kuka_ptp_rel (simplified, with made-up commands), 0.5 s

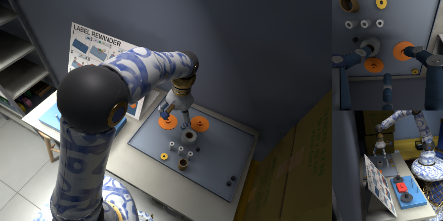R joints 37 17 11 105 -3 59 -59, 436 -201 140, 0 0 -100, 83 56 0, 69, tips 0 -43 147, 37 21 147, -37 21 147. Torso joints 506. Camera -12 -192 756, 61 5 -79, 12 -99 4

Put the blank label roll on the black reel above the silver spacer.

PTP_REL {A1 5.95, A2 8.21, A3 0.18, A4 -0.42, A5 -2.24, A6 -7.24, A7 -3.89}
GRIP(68.7)
